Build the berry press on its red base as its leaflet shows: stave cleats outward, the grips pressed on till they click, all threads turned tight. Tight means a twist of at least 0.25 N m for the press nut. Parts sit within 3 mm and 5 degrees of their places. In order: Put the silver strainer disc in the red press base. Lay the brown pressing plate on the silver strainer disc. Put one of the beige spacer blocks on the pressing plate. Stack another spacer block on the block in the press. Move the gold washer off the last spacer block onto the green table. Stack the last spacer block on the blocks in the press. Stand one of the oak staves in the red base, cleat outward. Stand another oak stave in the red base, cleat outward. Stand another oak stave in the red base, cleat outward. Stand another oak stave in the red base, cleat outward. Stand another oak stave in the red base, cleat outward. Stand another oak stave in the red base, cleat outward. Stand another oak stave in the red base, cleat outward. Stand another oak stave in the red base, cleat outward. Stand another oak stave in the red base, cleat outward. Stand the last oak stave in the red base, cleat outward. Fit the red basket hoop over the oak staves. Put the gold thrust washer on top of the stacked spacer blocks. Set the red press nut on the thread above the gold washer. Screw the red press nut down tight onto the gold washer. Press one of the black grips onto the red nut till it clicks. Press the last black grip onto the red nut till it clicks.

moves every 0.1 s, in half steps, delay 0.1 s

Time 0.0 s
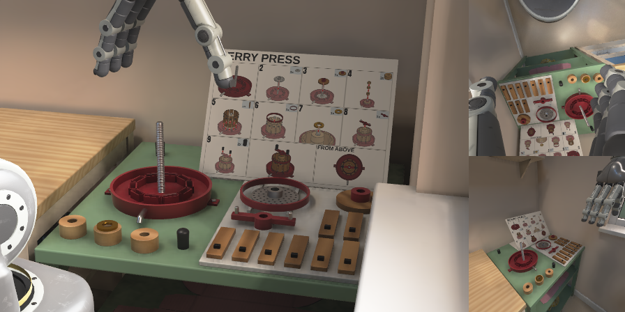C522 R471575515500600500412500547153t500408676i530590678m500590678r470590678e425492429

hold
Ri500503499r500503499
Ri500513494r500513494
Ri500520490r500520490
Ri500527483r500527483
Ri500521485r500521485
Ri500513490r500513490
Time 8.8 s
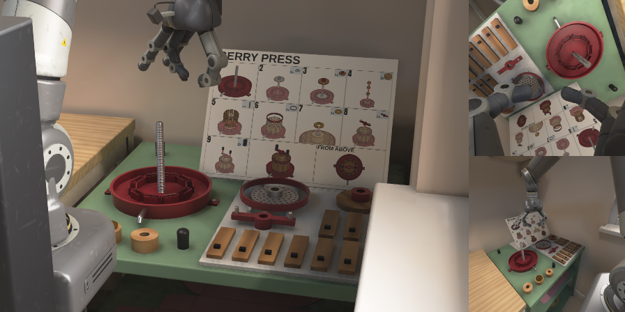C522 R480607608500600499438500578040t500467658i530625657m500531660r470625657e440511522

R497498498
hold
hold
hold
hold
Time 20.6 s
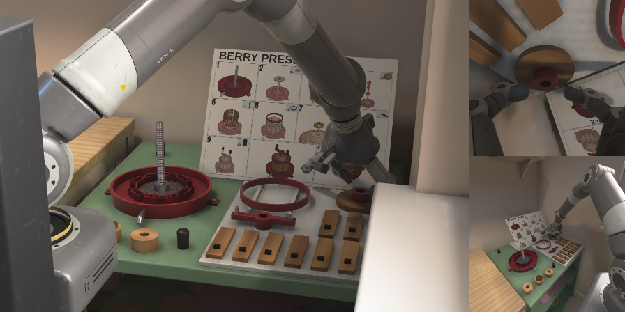C522 R564664612528589535436490576049t500462660i530625656m500535661r470625656e490544530

hold
hold
R499498502
hold
R499500502
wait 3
R500514500t500505498m500495499
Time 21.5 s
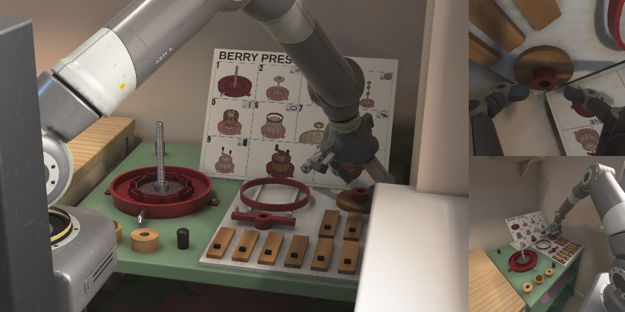C522 R564664613529589535436490577049t500462660i530625656m500535661r470625656e490544530

R502528501
R502528501
R500516500m500494499
Rt500507500m500495500
Rm500495500
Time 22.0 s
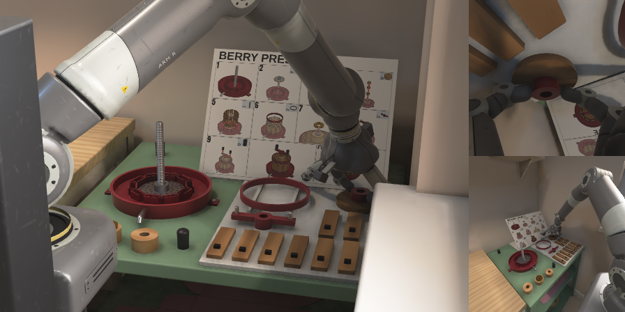C522 R564669613529589535436490577038t500467657i530625656m500528660r470625656e492547531

Rt500501500i500499501m500499499r500499501
Rt500501499i500496504m500495497r500496504
R499504502t500503498i500493506m500492496r500493506
R499502502i500493506m500492497r500493506
R499490502t500505499i500492506m500492497r500492506
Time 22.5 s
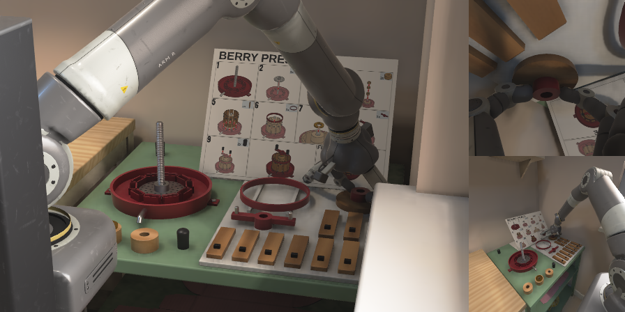C522 R564669613529589535436490577035t500469657i530619662m500527660r470619662e492547531

R496476500i500492506r500492506
R478458501502506501500t500503499i500492506m500495498r500492506
R456448507502512501500t500502499i500492505m500497499r500492505
R432446513500518500500i500494504m500496499r500494504
R415450514498524499500t500503499i500495503m500495499r500495503
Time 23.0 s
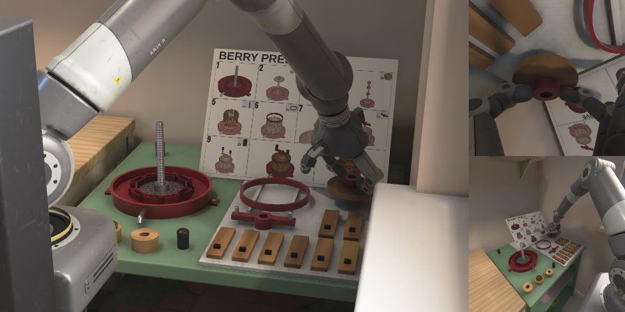C522 R555659614531589534443489581035t500469658i530607670m500527660r470607670e481537533

R408452513498526499500t500504499i500494503m500494498r500494503
R410454514500526500500t500505498i500495503m500493497r500495503
R413456513499526502500i500494503m500492497r500494503
R413454513497526501500i500495503r500495503
R409454515498526499500e396474522
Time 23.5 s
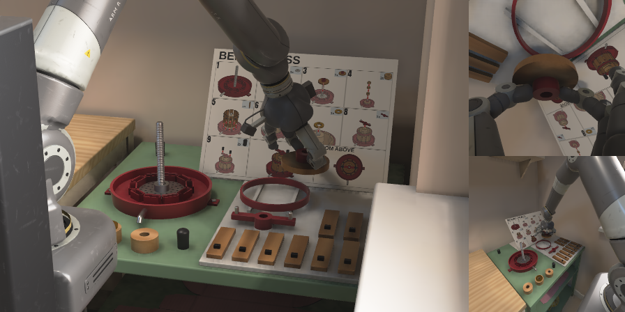C522 R531646617538589525464489593035t500469658i530599675m500527660r470599675e454524540

R406454516498526499500i500497501r500497501
R406454513497522501500
R408454513497514501500
R406456513498508499500i500498500r500498500
R405458515
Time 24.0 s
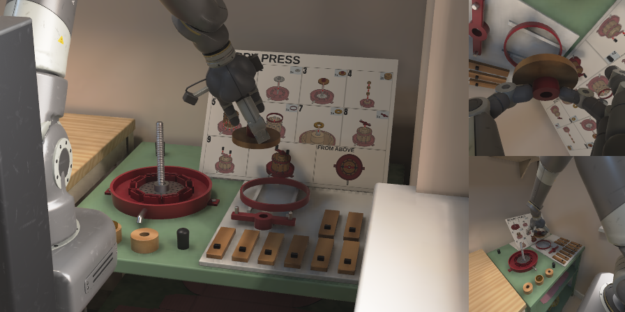C522 R506634621542589519480489597035t500469658i530595676m500527660r470595676e432518538

R405460515
R406464513
R403466514
R401468513
R401476513
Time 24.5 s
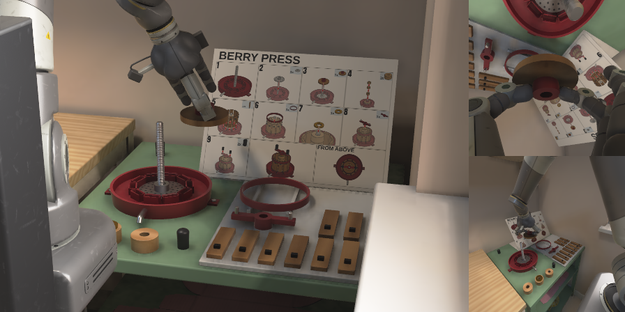C522 R479624624543589518480489597035t500469658i530594676m500527660r470594676e421513531

R403488514
R423508512
R448528509
R476528504
hold
